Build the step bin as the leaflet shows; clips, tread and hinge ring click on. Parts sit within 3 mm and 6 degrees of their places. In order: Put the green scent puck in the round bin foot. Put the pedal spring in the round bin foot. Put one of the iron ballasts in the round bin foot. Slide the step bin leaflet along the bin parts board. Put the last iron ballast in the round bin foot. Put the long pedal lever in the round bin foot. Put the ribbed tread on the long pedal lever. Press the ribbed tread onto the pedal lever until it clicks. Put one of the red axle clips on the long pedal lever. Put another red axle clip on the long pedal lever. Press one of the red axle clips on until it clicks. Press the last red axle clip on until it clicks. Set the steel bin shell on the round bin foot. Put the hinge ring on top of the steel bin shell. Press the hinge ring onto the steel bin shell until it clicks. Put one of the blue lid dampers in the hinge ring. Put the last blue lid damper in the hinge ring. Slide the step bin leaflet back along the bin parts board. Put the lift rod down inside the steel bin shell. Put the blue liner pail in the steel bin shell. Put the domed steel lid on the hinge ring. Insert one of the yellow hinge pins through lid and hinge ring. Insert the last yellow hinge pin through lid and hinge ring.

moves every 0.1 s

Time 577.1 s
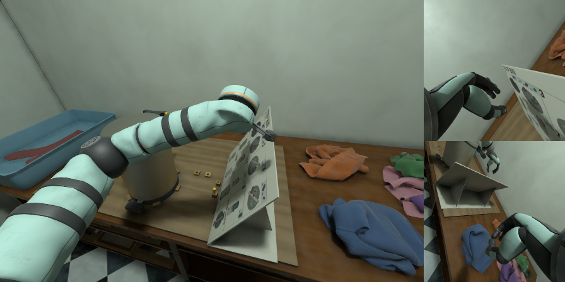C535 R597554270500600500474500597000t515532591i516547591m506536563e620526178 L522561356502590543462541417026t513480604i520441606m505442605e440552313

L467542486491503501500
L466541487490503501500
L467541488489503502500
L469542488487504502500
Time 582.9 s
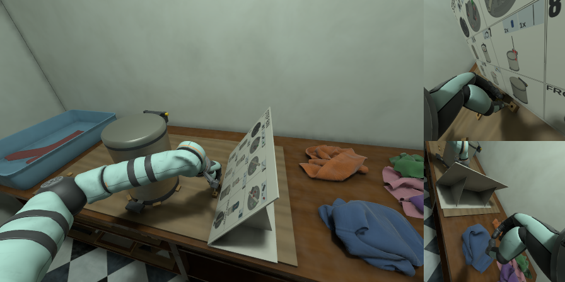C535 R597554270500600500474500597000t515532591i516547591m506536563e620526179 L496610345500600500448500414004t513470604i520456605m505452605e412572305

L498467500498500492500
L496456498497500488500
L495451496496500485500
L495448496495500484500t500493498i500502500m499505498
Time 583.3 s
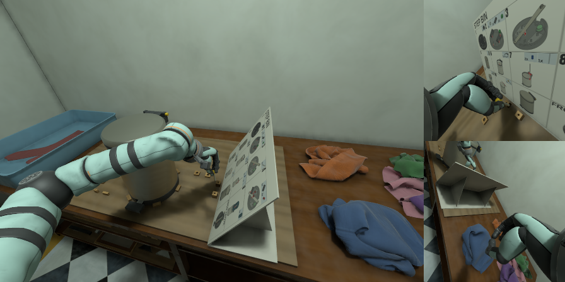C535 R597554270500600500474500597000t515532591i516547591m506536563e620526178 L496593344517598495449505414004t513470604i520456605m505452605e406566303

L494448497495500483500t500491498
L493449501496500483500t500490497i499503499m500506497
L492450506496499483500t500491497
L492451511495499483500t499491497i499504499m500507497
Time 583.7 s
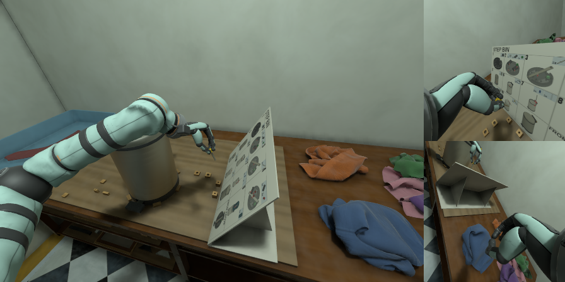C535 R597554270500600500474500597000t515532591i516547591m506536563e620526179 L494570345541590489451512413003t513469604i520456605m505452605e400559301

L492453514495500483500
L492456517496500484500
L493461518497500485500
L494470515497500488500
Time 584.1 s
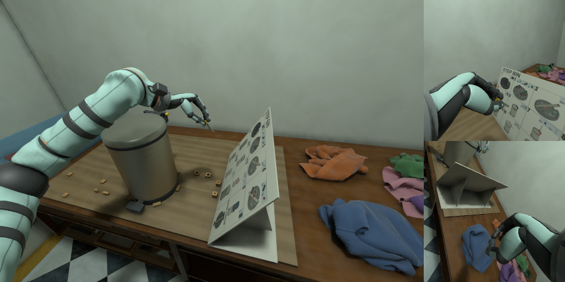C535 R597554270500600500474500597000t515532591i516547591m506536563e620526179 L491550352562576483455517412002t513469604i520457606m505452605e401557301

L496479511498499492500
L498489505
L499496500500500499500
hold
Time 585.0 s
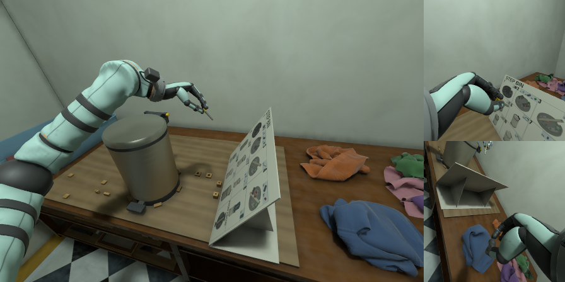C534 R597554271499600500474500597000t515532591i516547591m506536563e617527180 L490545356567572482456518412002t513469604i520457606m505452605e399556303

B506538499
L493500501500500499500 B508548500
B509555500
B509559499
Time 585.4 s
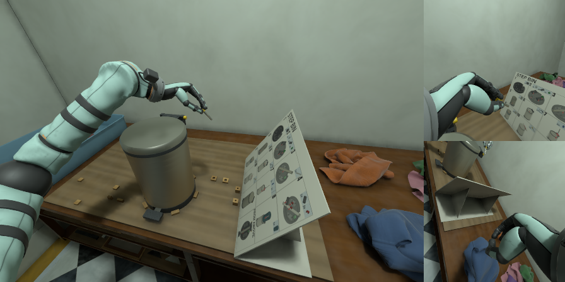C535 R597554271500600500474500597000t515532591i516547591m506536563e617526181 L490545356568571482457519412002t513469604i520457606m505452605e398557303

B510562499
B510563500
B510561500
B509557499
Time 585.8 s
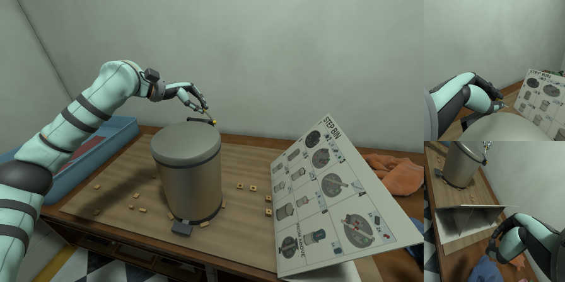C535 R597554270500600500474500597000t515532591i516547591m506536563e621526178 L491545355568571482456519412002t513469604i520457606m505452605e402556302

B508552499
B507544500
B506534500
Li499502499m500508496 B504523500
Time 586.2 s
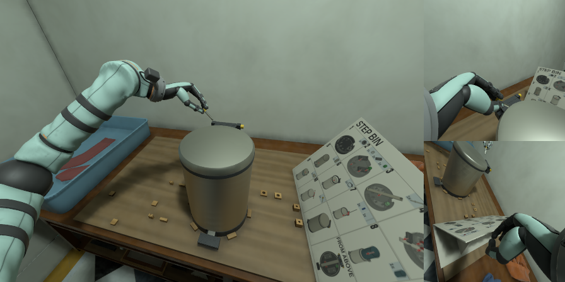C535 R598553270500600500474500597000t515532591i516547591m506536563e622526178 L491545355568571481457519412002t513469604i520457606m505452605e403556301

B502512500
hold
hold
hold
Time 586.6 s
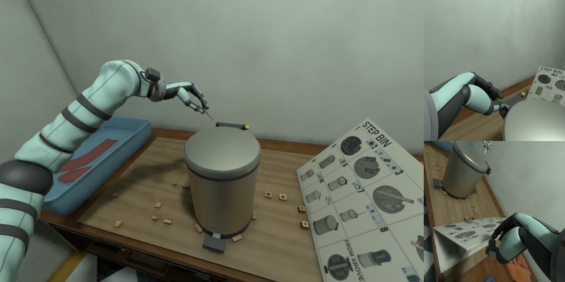C535 R598554270500600500475500597000t515532591i516547591m506536563e620526178 L491545355568571482456519412003t513470604i520456605m506452605e402556302

hold
hold
R487492514500501500500 L495505502498500494500
R478487528501501501500 L493510504497500488500
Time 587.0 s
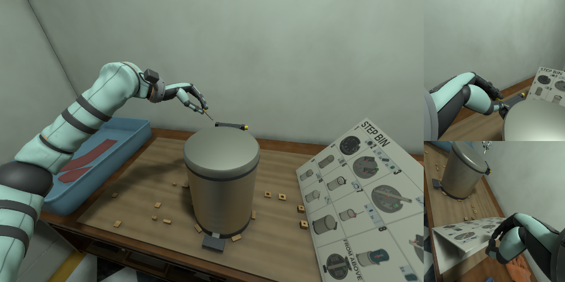C535 R596553273500600500475500597000t515532591i516547591m506536563e621526182 L490546356570569481457519412003t513470604i520456605m506452605e401558302

R473490537501502501500 L488510511496500486500
R469494540502502501500 L482506518496500485500
R468497541502502501500 L479504520496500484500
R467498541502503501500 L479505518496500483500
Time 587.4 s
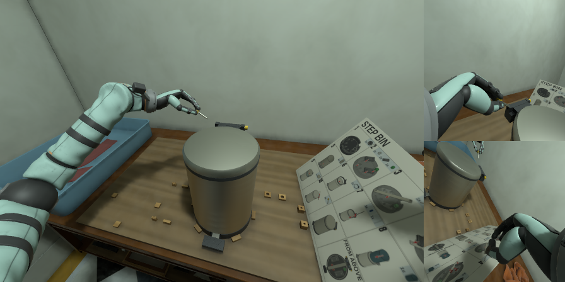C535 R583550291498600501478498597000t515532591i516547591m506536563e626527206 L483549363584550477462523410003t513470604i520456605m506452605e400568299

R467498540503503501500 L483509514496500483500
R468498541503504502500e489498553 L488515510496500484500
R469499541503505502500 L494521505496499484500
R469499541504505502500 L500525501495499484500
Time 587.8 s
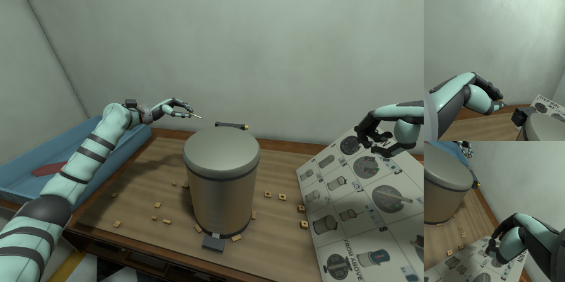C535 R569550309496600504484496599000t515532591i516547591m506536563e622526230 L478555368593525475468526409003t513470604i520456605m506452605e403582296

R469499541505505502500 L507521498496500485500
R469499541505506503500 L514514495497500486500
R469499540505507504500 L516506494497500489500t500490496
R469499540506508504500 L514501494498500493500
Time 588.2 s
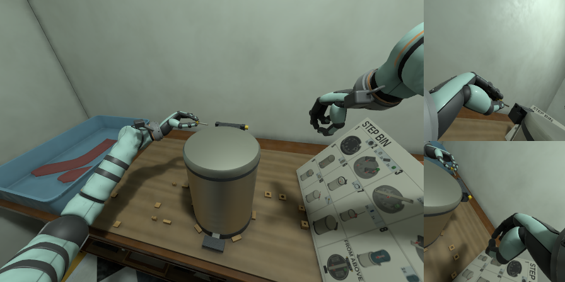C535 R555550328492599510493490599000t515532591i516547591m506536563e612526249 L483562367597504474474526407003t513470604i520456605m506452605e410594293

R469499540506509503500 L509499496499500496500
R470499540506509503500
R470498541507510504500
R470499541508511505500 L500498498
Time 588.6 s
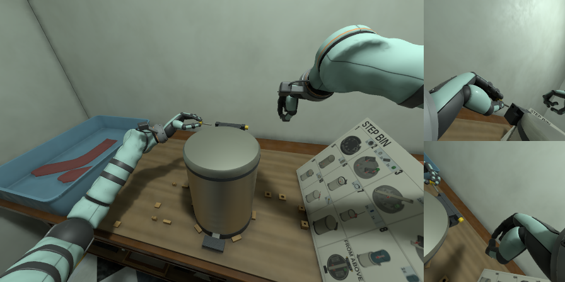C535 R541550347489598519508482598000t515532591i516547591m506536563e596527264 L485562366597500474475526407003t513470604i520456605m506452605e411596292

R469499540508511505500
R470500540508511505500
R472501538508512505500
R475503534508512505500
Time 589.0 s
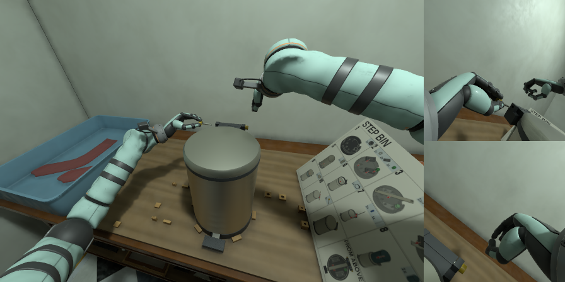C535 R527550366486594530526474593000t515532591i516547591m506536563e577529275 L485562366597500474475526407003t513470604i520456605m506452605e411596292

R484508522507510505500
R493512510506507503500
R500508503504504502500
hold
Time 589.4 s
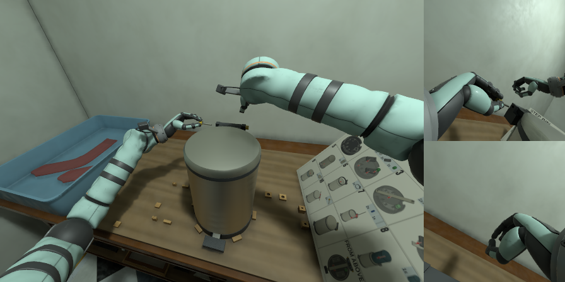C535 R522555373485591539538469587000t515532591i516547591m506536563e569532278 L486562366597500474475526407003t513470604i520456605m506452605e412596292

hold
hold
hold
hold
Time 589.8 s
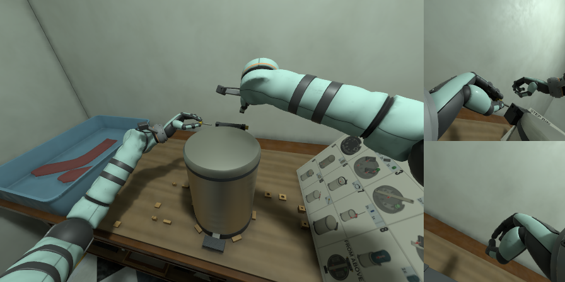C535 R522555373485591539538469587000t515532591i516547591m506536563e569533278 L485562366597500474475526407003t513470604i520456605m506452605e412596292

R502499498 L502498498
R503499498
L502498498
hold
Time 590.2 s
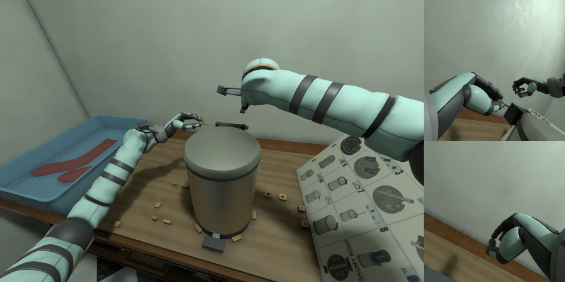C535 R523555373485591539538469587000t515532591i516547591m506536563e569533278 L486562366597500474475526407003t513470604i520456605m506452605e412596292

R501498498
hold
L501498498
L502498498500500499500
L503498497499500498500
L505499496499500497500
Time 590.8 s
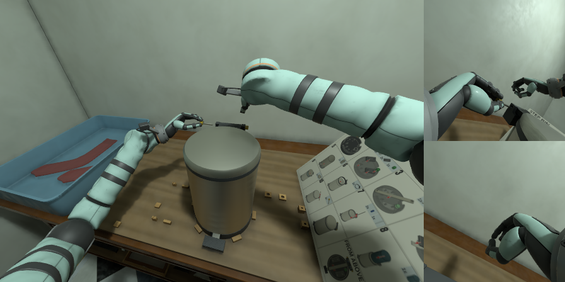C535 R523555373485591539538469587000t515532591i516547591m506536563e569533278 L486562366597499474475526407003t513470604i520456605m506452605e412596292

L505499496499500497500
L504498497
L503498497500500498500
hold
